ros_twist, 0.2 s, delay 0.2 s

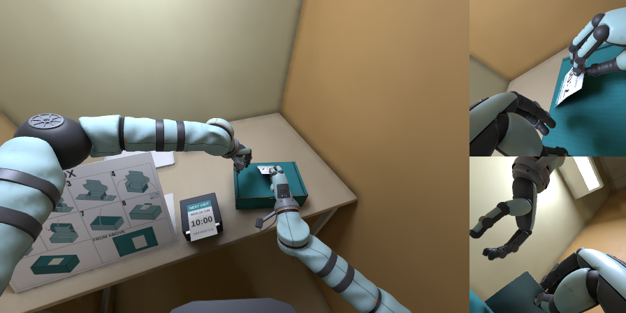R 499 -139 944, 88 2 -47, 47 1 88, 0, tips 13 34 103, 17 43 104, 3 42 104. L 526 -42 942, -5 1 -100, -76 65 5, 27, tips 12 -20 105, 18 -59 105, 3 -60 105. Base. Head -2 40. Camera 129 -3 1401, 70 -3 -71, -3 -100 0

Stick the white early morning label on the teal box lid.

right_twist: {linear: {x: -0.036, y: -0.003, z: -0.086}, angular: {x: 0.00, y: 0.00, z: 0.00}}
right_gripper: {position: 0.000}
right_thumb: {thumb_x: 0.000, thumb_y: 0.000, thumb_z: 0.000}
right_index: {index_x: 0.000, index_y: 0.000, index_z: 0.000}
right_middle: {middle_x: 0.000, middle_y: 0.000, middle_z: 0.000}
left_twist: {linear: {x: 0.054, y: -0.168, z: -0.061}, angular: {x: 0.00, y: -0.01, z: -0.03}}
left_gripper: {position: 0.027}
left_thumb: {thumb_x: 0.000, thumb_y: 0.000, thumb_z: 0.000}
left_index: {index_x: 0.000, index_y: 0.000, index_z: 0.000}
left_middle: {middle_x: 0.000, middle_y: 0.000, middle_z: 0.000}
cmd_vel: {linear: {x: 0.000, y: 0.000}, angular: {z: 0.00}}
head: {pan: 0.00, tilt: 0.00}
